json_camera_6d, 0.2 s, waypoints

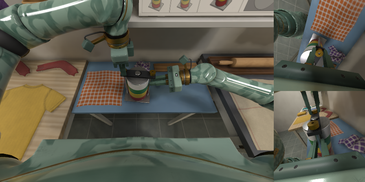R 72 -45 432, -94 10 34, 8 -87 48, 13. L -57 -88 380, -1 48 87, -14 -87 48, 24. Base. Camera 505, 0 -48 -88
{"right": {"position": [0.072, -0.045, 0.432], "rotation": [-0.341, -0.475, -0.811, 0.079, -0.874, 0.479], "gripper": 0.013}, "left": {"position": [-0.057, -0.088, 0.380], "rotation": [-0.990, 0.123, -0.074, -0.144, -0.866, 0.479], "gripper": 0.024}, "base": [0.000, 0.000, 0.000]}

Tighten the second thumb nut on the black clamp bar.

{"right": {"position": [0.072, -0.044, 0.431], "rotation": [-0.342, -0.470, -0.814, 0.075, -0.877, 0.475], "gripper": 0.009}, "left": {"position": [-0.055, -0.087, 0.379], "rotation": [-0.966, -0.224, 0.127, 0.258, -0.846, 0.467], "gripper": 0.000}, "base": [0.000, 0.000, 0.000]}
